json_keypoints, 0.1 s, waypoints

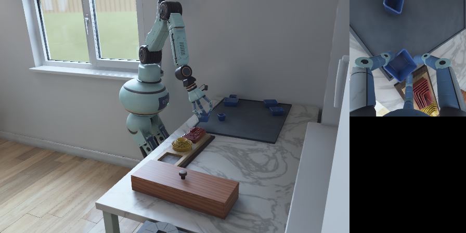R 438 -235 89, 48 5 -88, 53 -81 24, 51, tips 0 -39 146, 20 11 143, -32 23 146. Base. Camera 994 -1750 700, -41 84 -36, 90 43 -4
{"arm": {"points": [380.2, -241.5, 194.4, 418.9, -206.1, 80.8, 456.7, -263.8, 97.9], "thumb": [0.0, -38.7, 146.4], "index": [19.8, 11.3, 143.1], "middle": [-31.7, 23.1, 146.0]}, "base": [0.0, 0.0, 0.000]}

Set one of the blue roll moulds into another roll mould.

{"arm": {"points": [420.4, -198.6, 216.5, 463.9, -169.1, 104.9, 493.8, -215.7, 118.8], "thumb": [0.0, -26.7, 144.2], "index": [19.4, 11.2, 142.9], "middle": [-21.7, 7.1, 142.0]}, "base": [0.3, -0.3, 0.000]}
